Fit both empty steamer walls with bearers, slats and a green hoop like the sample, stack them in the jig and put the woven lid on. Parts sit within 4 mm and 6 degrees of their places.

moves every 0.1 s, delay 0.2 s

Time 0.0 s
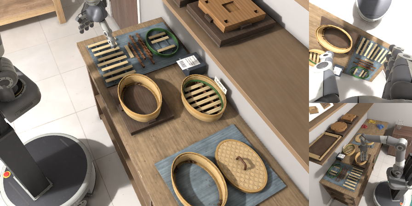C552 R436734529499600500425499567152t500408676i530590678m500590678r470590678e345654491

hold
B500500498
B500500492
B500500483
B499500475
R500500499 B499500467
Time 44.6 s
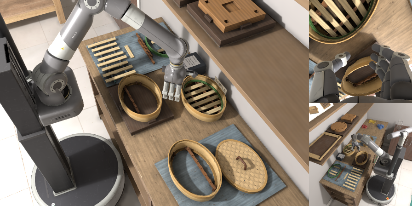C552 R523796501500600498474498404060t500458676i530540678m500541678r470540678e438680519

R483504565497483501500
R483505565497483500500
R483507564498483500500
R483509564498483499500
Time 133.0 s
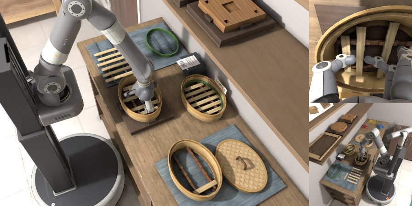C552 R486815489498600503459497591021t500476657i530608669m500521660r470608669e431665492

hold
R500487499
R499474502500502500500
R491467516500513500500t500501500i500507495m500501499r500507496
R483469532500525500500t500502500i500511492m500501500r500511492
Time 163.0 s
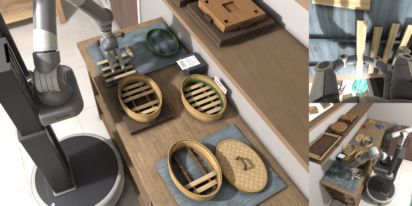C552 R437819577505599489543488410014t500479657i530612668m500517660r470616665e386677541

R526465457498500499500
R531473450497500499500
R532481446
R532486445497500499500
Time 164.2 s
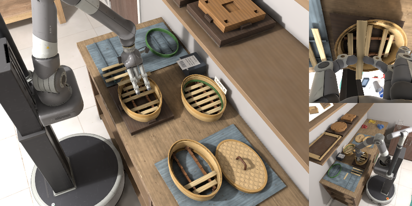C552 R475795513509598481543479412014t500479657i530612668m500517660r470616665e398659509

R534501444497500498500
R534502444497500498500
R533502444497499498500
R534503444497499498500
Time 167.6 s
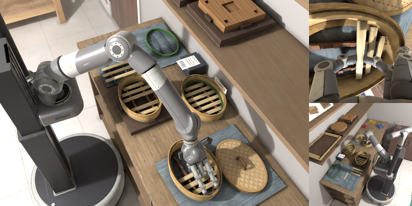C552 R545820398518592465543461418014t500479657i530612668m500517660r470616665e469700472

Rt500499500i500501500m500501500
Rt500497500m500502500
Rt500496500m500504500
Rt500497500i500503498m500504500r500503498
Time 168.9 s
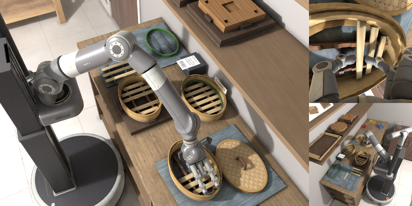C552 R545821398518592465543461418023t500475658i530622659m500522660r470622659e469700473

R498471503500498500500i500502498
R492463518500489500500
R485461534501478501500
R479468547502468502500
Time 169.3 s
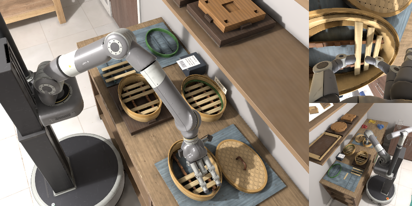C552 R545814399519592466544461419023t500475658i530625657m500522660r470622659e466696473

R475478555502462503500
R475486560502460503500
R475490562502459503500
R474492562502458504500
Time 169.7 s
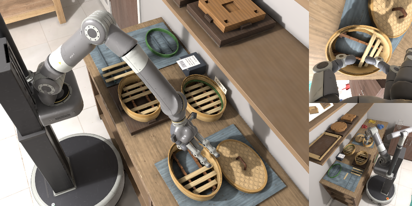C552 R536801418530593478575463446023t500475658i530625657m500522660r470622659e448676471

R474494561501458504500
R474497561501458504500
R475499562501458504500
R475499563500458504500
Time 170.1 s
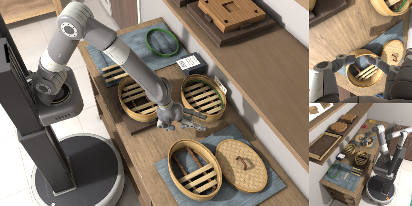C552 R525797446533594499594467501023t500475658i530624657m500522660r470622659e431665465

R475500563499458504500
R475501563499458504500
R476502563499458504500
R476503564499458503500
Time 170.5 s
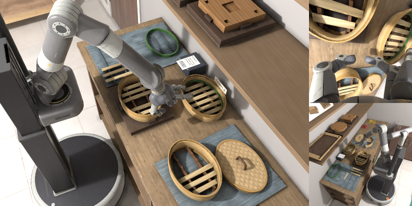C552 R513796474523596515576473559023t500475658i530624657m500522660r470622659e425662465

R476504565498459502500
R475504564497459502500
R475504564497458501500
R476505565498458501500
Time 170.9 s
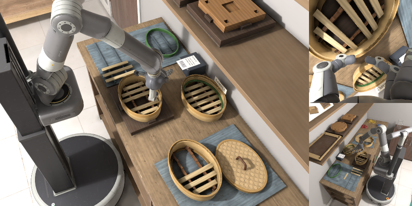C552 R502797501507597521526477594023t500475658i530624657m500522660r470622659e427662468

R476505565498459500500
R475507564498459499500
R475507564498459499500
R475507564498459499500
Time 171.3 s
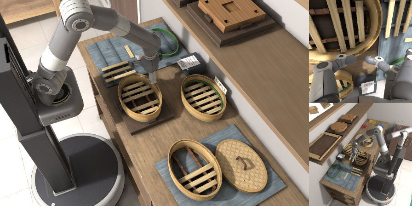C552 R490799530494598517464482591023t500475658i530624657m500522660r470622659e434666476

R475508564498459498500
R474510564499460497500
R474511564500460497500
R475512563500460497500
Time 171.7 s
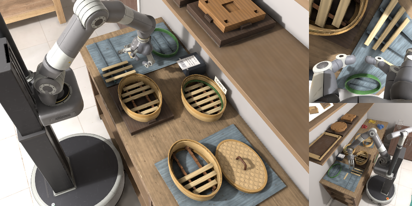C552 R480802554488599508420485558023t500475658i530624657m500522660r470622659e443673489

R475514561500461497500
R477516555500465497500
R480517546501470497500
R487517531502480498500
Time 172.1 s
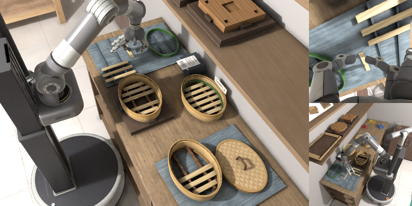C552 R467809585490599499401490493023t500475658i530624657m500522660r470622659e450684508

R493515517501489499500
R498509507501495499500
hold
R500500499
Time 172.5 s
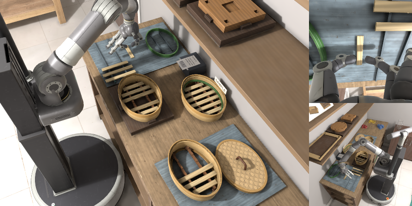C552 R461816600493600496409492460023t500475658i530624657m500522660r470622659e451693520

hold
hold
hold
hold
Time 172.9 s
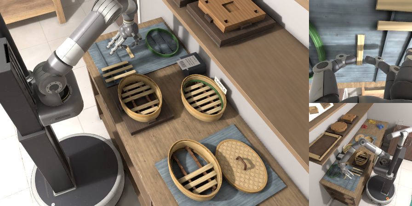C552 R461817600494600497409493459023t500475658i530624657m500522660r470622659e451693521

R499507499500501500500
R499515499
R499517499500501500500
R499514499
R499511499
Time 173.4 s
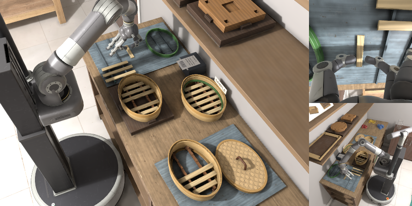C552 R460820600494600497409493460023t500475658i530624657m500522660r470622659e452695521

R500508500
R500505500
hold
R500501499
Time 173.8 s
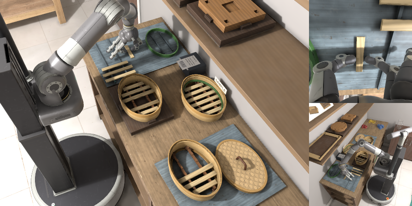C552 R460825600494600497408493460023t500475658i530624657m500522660r470622659e453697523

Rt500504500m500496500r500502498
Rt500505500m500495500
Rt500505500m500495500
Rt500504500m500495500r500503497
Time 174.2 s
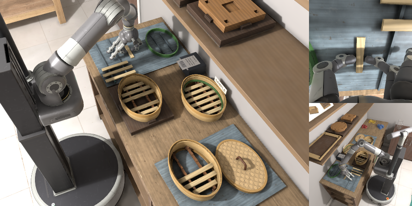C552 R460826600494600497408493460023t500476658i530624657m500522660r470622659e453698523

Rt500503500m500495500
R500500500t500500499i500499501m500497498r500503497
Rt500500498i500494505m500496497r500499500
Ri500493506r500498502
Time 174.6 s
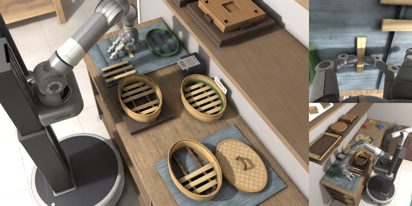C552 R460826600494600497408493460014t500480659i530624657m500517661r470621661e453698523

Ri500492506m500497498r500498502
Ri500492506m500498499
Rt500503499i500493505m500497499r500499500
Ri500493504r500499501
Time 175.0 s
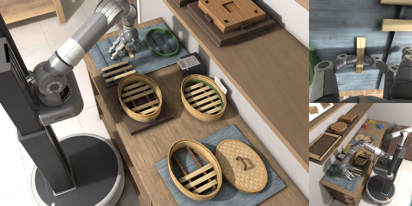C552 R460826600494600497408493460015t500479658i530618663m500516660r470617664e453698523

Ri500495503r500498501
Rr500496502
R500499500r500499501
hold
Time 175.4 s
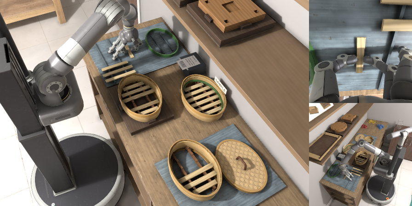C552 R460826600494600497408493460014t500479658i530609669m500517660r470616664e453698523

R500497500
R500494499
R501484497500501500500
R504474491500502501500
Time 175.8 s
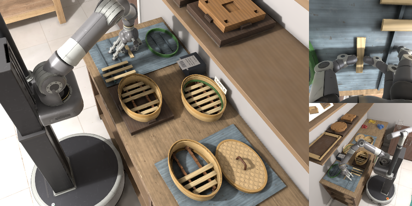C552 R460826600494600497408493460014t500479658i530608669m500517660r470614666e453697523

R510467476499505502500
R516465460499509503500
R521469449499512503500
R522475444499514504500
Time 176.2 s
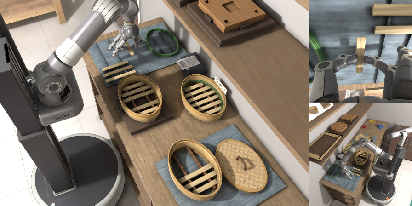C552 R462815595492600497407492464014t500479658i530608669m500517660r470614666e452690516

R523481442498514505500
R524483441498514505500
R525485440499514505500
R524487439499514505500
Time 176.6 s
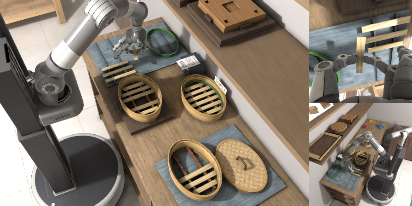C552 R472804571487599498402487483014t500479658i530608669m500517660r470614666e449679497

R525489439499515505500
R525491440500515505500
R524492439500514505500
R524493439500514505500
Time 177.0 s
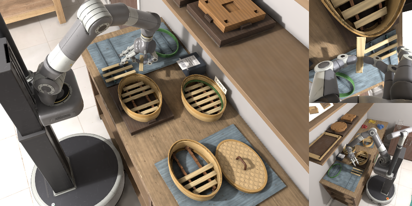C552 R483798545480598502402480505014t500479658i530608669m500517660r470614666e446674480

R524494439500514505500
R525495439501514504500
R524496439501515504500
R524496439501515504500
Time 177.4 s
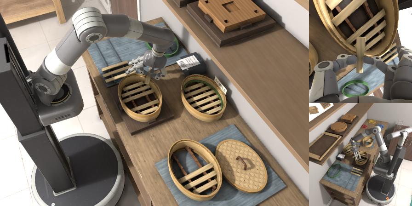C552 R494794518474596508407473526014t500479658i530608669m500517660r470614666e443673467

R524498439501514504500
R524499439501514504500
R524501439502515504500
R524502439502515503500
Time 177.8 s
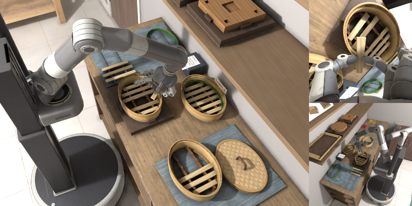C552 R504792492471594517417467545014t500479658i530608669m500517660r470614666e444675455

R524503438502514503500
R523504439503514503500
R523507440503515503500
R523510439503515503500
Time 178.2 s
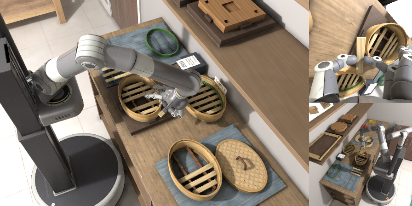C552 R514793468471592525430461560014t500479658i530608669m500517660r470614666e448684443

R523513440503514502500
R522517443502513502500e514544473
R518522453502511501500e511546474
R514525463502509500500e508544477
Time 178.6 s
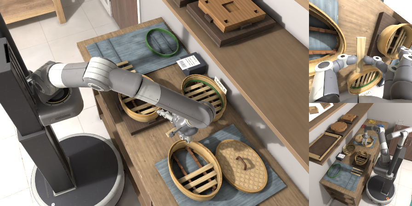C552 R526797438473589538449454572014t500479658i530608669m500517660r470614666e454699431

R509523478501506500500e506532486
R505518491e504518494
R502510499
hold
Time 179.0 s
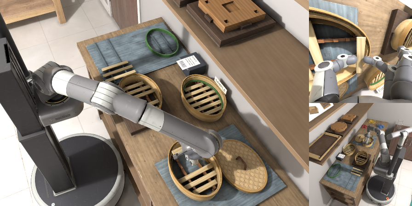C552 R532807421477587544460450577014t500479658i530608669m500517660r470614666e459718422

hold
hold
hold
hold
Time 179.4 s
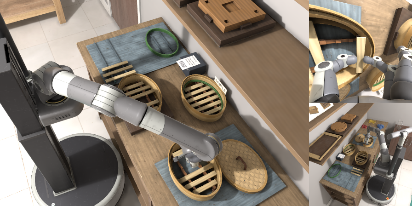C552 R533809421477587544460451577014t500479658i530608669m500517660r470614666e459720422

hold
R500511503
R499522505500501501500
R499524506
R499519505
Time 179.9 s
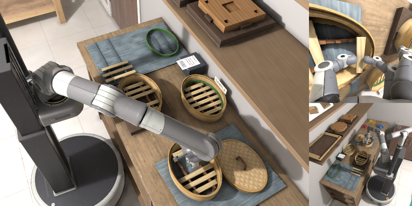C552 R533810421478587544460451577014t500479658i530608669m500517660r470614666e459720422

R499512502
R499506500
R500503499
R500502499t500501500
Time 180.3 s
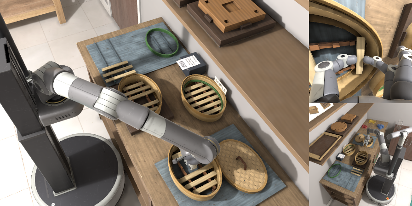C552 R532819423477587544461450578014t500479658i530608669m500517660r470614666e460724421

Rm500499500
Rt500499500m500501500
Rt500497500m500502500
R500500500t500496500m500504500
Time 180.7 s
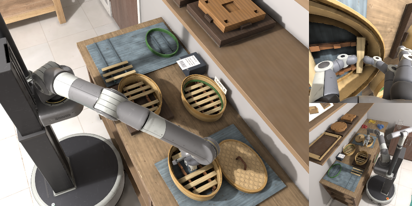C552 R532820423477587544461451578014t500479658i530608669m500517660r470614666e460724421

Ri500503498m500505500r500502499
hold
Rm500504500
hold
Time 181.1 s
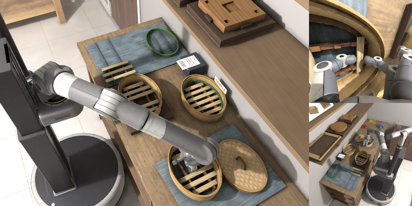C552 R532820423477587544461451578020t500476658i530609669m500519660r470615666e460724421

hold
Rm500502501
Rm500502501
hold
R500498500
R500487500
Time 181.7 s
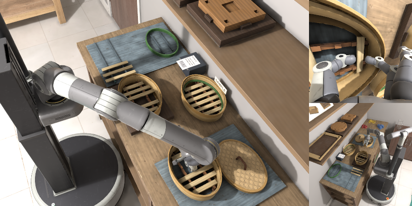C552 R532820423477587544461450578024t500475658i530611667m500522660r470616664e460724421

R499473502499501500500i500502499r500501499
R494463511499506500500i500508495m500499500r500505496
R488460522498513499500i500510493r500507495
R483466528498517499500i500508493r500506495
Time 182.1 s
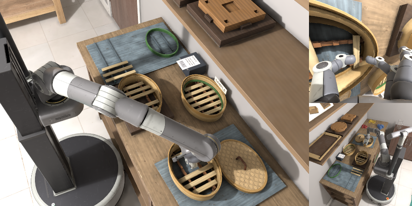C552 R532813424478587544463451579025t500475658i530612666m500524660r470616664e459720421

R480475533498520499500i500505495r500504497e463449501
R479483535498522500500i500504496
R477485539498523500500r500502498
R476487543498525499500
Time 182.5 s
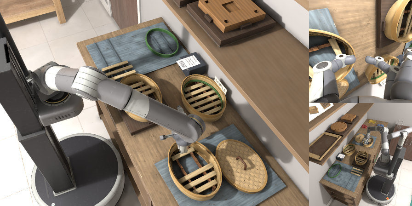C552 R525800437491589544485455588024t500475658i530622659m500523660r470623659e445697422

R474488546498527499500e463455528
R471490548497529500500e463456537
R469492551497531501500
R468493554497532502500
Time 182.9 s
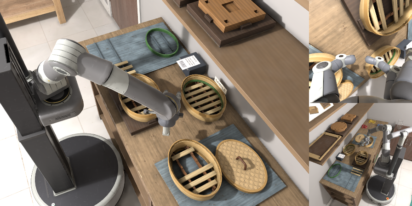C552 R514794455509591540521459589024t500475658i530624657m500523660r470624657e430676432

R468495553497531502500
R472497545498527502500
R476498538498524502500
R479498535499522502500
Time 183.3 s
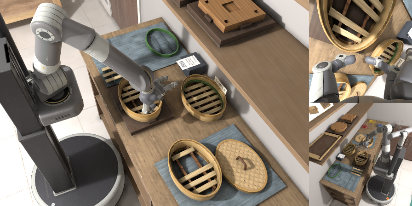C552 R500792478523593527561464570024t500475658i530624657m500523660r470624657e415660456

R481498533499519502500
R483499529499516502500
R485500526500515501500
R485501526500515502500
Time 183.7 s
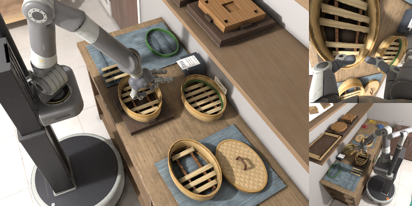C552 R491791493528595517582468548024t500475658i530624657m500523660r470624657e405655472

R485500526499515502500
R485501526499516502500
R485501525500516502500
R485502526501516502500
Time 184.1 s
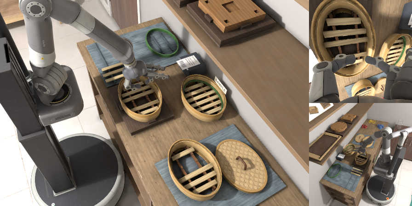C552 R484791504528596509591470528024t500475658i530624657m500523660r470624657e400654478

R485502526500516502500
R483503528500517502500e503501509
R481503531501519503500
R478504536501522503500
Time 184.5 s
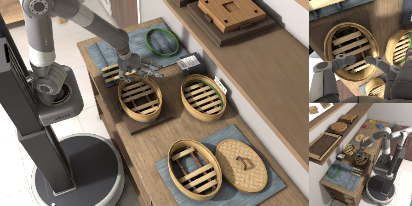C552 R478792515527596501596473505024t500475658i530624657m500523660r470624657e399654481

R477505538500523503500
R475507541501525504500
R472508545502528504500
R469511550502531503500
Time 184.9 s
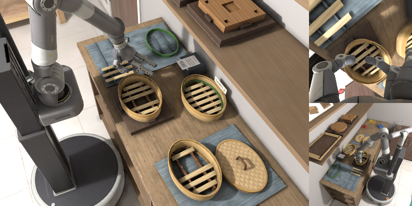C552 R469794528523597495595476477024t500475658i530624657m500523660r470624657e403655486

R467515552503532503500
R467519551504532504500
R469523547504530504500
R474526539503525503500
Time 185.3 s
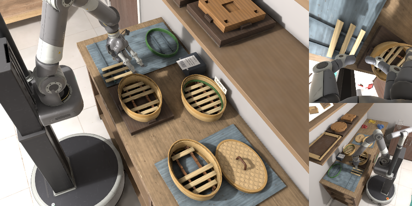C552 R453800552513598488571482432024t500475658i530624657m500523660r470624657e413659497

R481527529503518501500
R489524516503510501500
R495518506502505501500
R499509501
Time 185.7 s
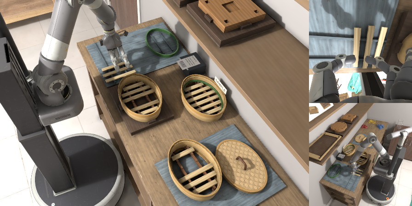C552 R443811567506599488545486412024t500475658i530624657m500523660r470624657e421667512

R500502500
hold
hold
hold
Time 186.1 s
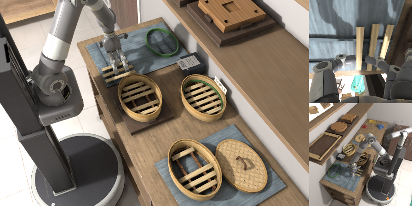C552 R442815568505599489542488410024t500475658i530624657m500523660r470624657e423669515

hold
hold
R500508499
R499515498
R499517498
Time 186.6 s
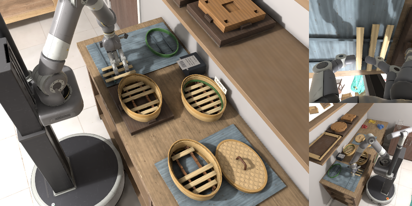C552 R442815568505599489542488410024t500475658i530624657m500523660r470624657e423669515

R500514499
R500511499
R500508500
R499505500
